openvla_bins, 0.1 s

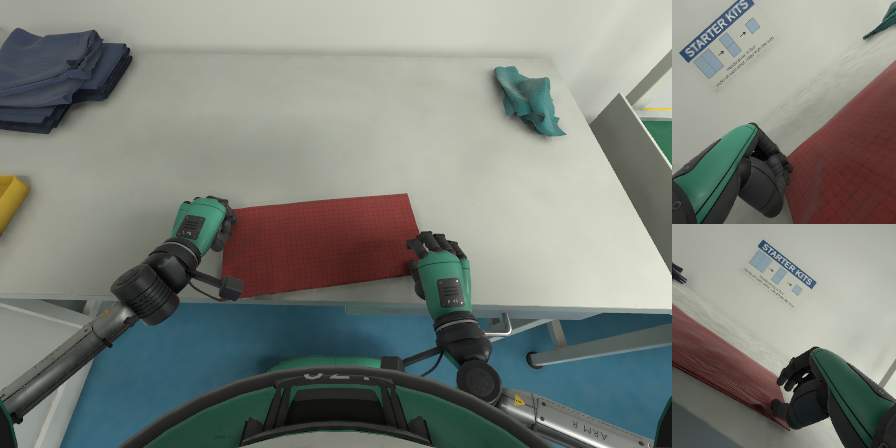R 139 57 540, -8 -24 97, -6 -97 -24, 19, tips 16 30 124, 21 65 125, 4 64 126, -13 65 122, -27 67 109. L -201 -4 588, 8 3 100, -14 99 -2, 0, tips 21 -44 80, 17 -48 125, 6 -43 74, -10 -40 66, -23 -39 60. Base. Head 0 54. Camera 1302, 0 -50 -87

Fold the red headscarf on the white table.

133 129 128 128 128 128 80 128 128 128 128 128 128 128 128 128 128 128 128 128 128 128 133 127 129 128 129 130 0 128 128 128 128 128 128 128 128 128 128 128 128 128 128 128 128 128 128 128 128
